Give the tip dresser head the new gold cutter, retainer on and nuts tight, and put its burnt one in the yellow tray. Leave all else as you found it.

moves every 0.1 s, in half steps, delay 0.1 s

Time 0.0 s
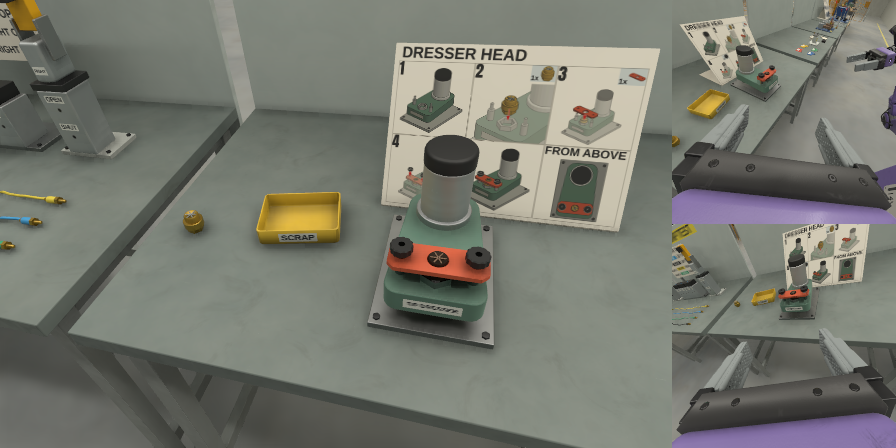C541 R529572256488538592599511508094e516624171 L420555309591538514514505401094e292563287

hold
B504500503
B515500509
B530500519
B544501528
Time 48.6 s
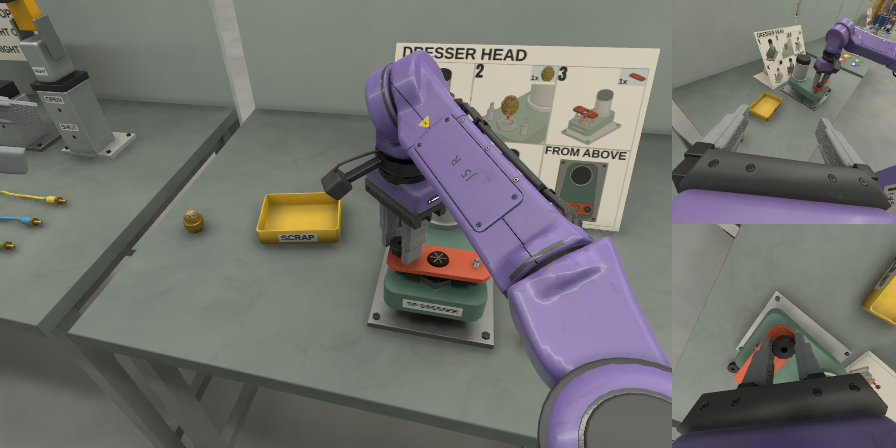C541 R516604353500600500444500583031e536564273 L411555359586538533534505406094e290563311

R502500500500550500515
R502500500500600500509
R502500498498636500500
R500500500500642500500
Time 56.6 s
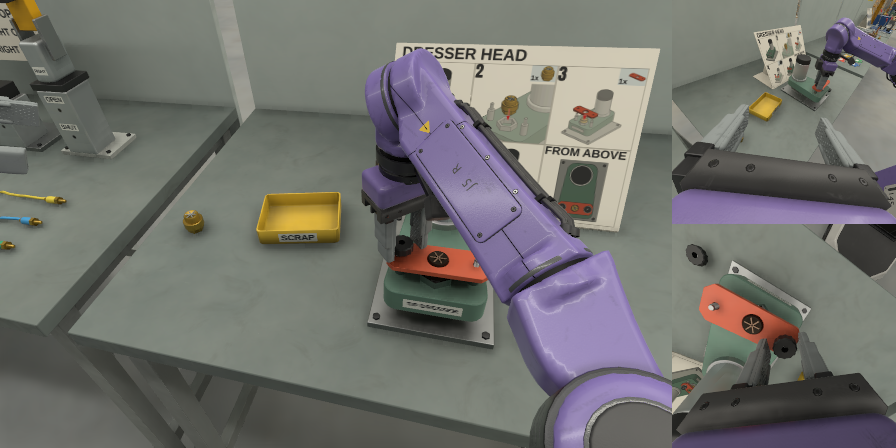C541 R517603353500600500402500479041e538570275 L411555359586538533534505406094e290563311

R500500500500536502486
R500500500500460500500
R500500498500404500500
R502500498500368500500
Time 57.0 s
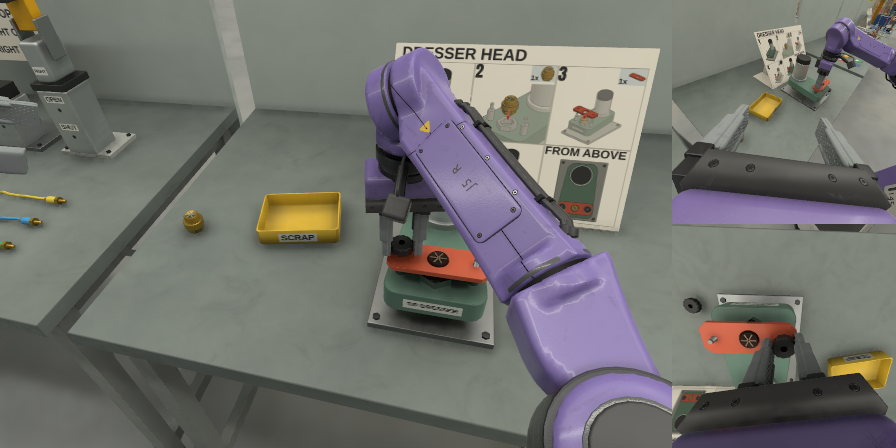C541 R517603353500600500400500492031e538570275 L411555359586538533534505406094e290563311

R502500498500360500500
R502500500500356500495
R502500500500356500500
R502500500500358500500
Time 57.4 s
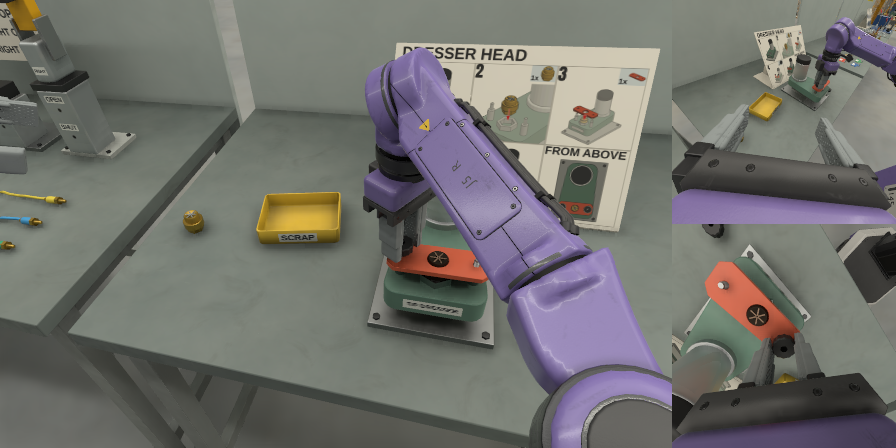C541 R517603353500600500443500418030e537568274 L411555359586538533534505406094e290563311

R502500500500358500500
R502500500500358500500
R502500500500358500500
R502500500500358500500
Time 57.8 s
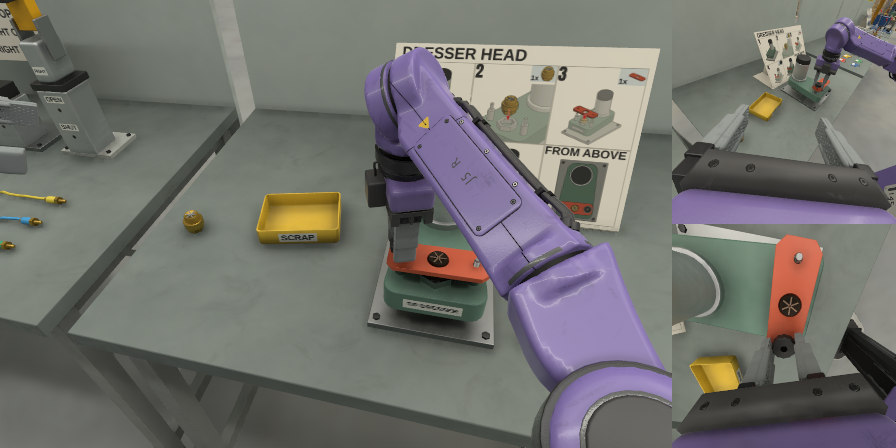C541 R517603353500600500518500402030e537567274 L411555359586538533534505406094e290563311

R502500500500358500500
R502500500500358500500
R502500500500358500500
R502500500500358500500
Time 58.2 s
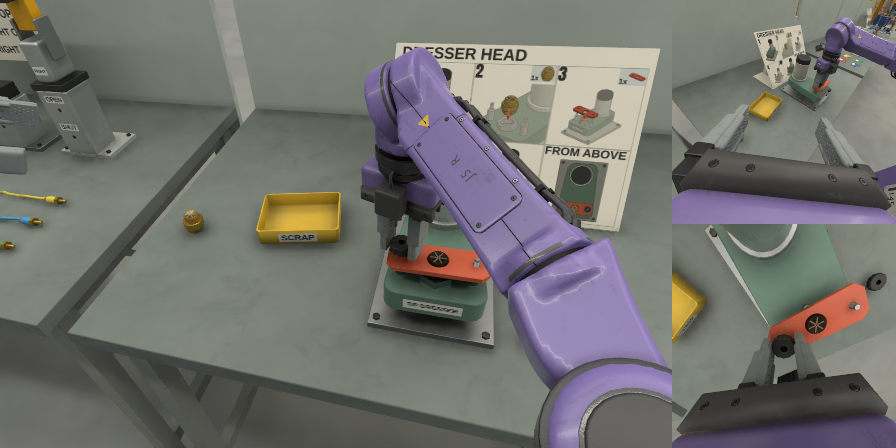C541 R517603353500600500588500453030e537565273 L411555359586538533534505406094e290563311

R502500500500358500500
R502500500500358500500
R502500500500358500500
R502500500500358500500
